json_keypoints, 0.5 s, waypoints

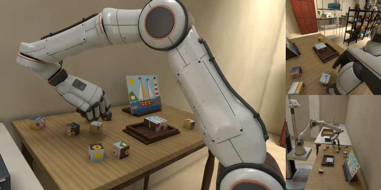R 615 26 90, 32 -42 -85, -80 -60 0, 39, tips 21 25 177, 21 108 178, 9 62 106, -14 57 94, -31 55 85. Base. Camera -23 416 349, 69 -70 -21, -69 -71 11
{"arm": {"points": [576.4, 76.2, 191.6, 638.2, 43.3, 89.9, 591.2, 7.9, 89.8], "thumb": [21.0, 25.0, 177.0], "index": [21.2, 108.3, 178.4], "middle": [9.1, 62.1, 105.6], "ring": [-14.1, 57.4, 93.8], "little": [-30.6, 55.0, 84.9]}, "base": [0.0, 0.0, 0.000]}

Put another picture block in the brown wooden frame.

{"arm": {"points": [593.6, 52.2, 145.4, 651.3, 16.2, 43.6, 612.2, -13.2, 43.6], "thumb": [21.5, 33.8, 176.2], "index": [21.8, 100.1, 177.5], "middle": [8.5, 62.1, 104.3], "ring": [-14.1, 56.4, 93.8], "little": [-29.8, 55.5, 83.7]}}
